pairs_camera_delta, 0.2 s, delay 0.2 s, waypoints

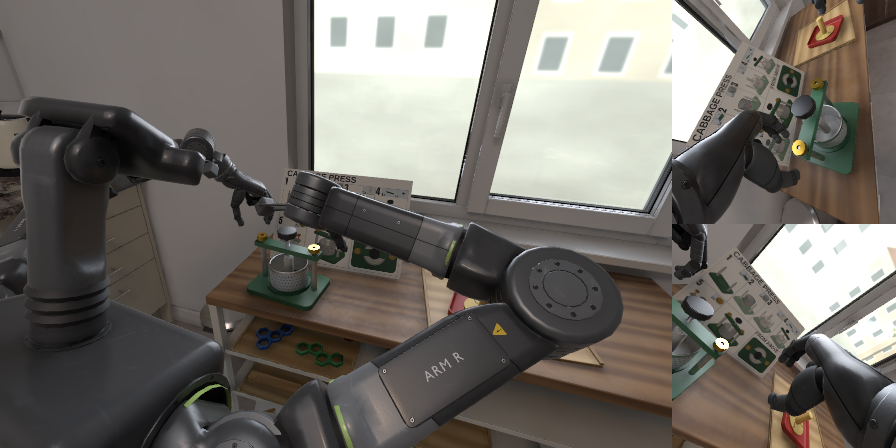R 23 22 650, 25 68 69, 21 -74 64, 50, tips 15 14 124, 24 79 126, 6 80 125, -10 40 66, -21 39 59. L -216 -11 809, -4 89 46, -93 14 -33, 51, tips 15 -14 124, 24 -80 125, 6 -79 125, -9 -40 63, -21 -39 56. Base. Camera 539, 3 -90 -43

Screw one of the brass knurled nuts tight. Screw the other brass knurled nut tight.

R: position x=-1 y=+0 z=+0 rotation rx=-0.5 ry=-0.1 rz=+0.4 grip=+1 thumb thumb_x=+1 thumb_y=+1 thumb_z=+0 index index_x=+0 index_y=-1 index_z=+0 middle middle_x=+0 middle_y=+2 middle_z=-1 ring ring_x=+0 ring_y=+0 ring_z=+0 little little_x=+0 little_y=+1 little_z=+0 | L: position x=-59 y=-7 z=-36 rotation rx=+12.0 ry=-4.9 rz=-6.1 grip=-1 thumb thumb_x=+0 thumb_y=+0 thumb_z=+0 index index_x=+0 index_y=+1 index_z=+0 middle middle_x=+1 middle_y=+0 middle_z=+0 ring ring_x=+0 ring_y=+0 ring_z=+2 little little_x=+0 little_y=+0 little_z=+2 | base forward=+0 left=+0 turn_left=+0.0
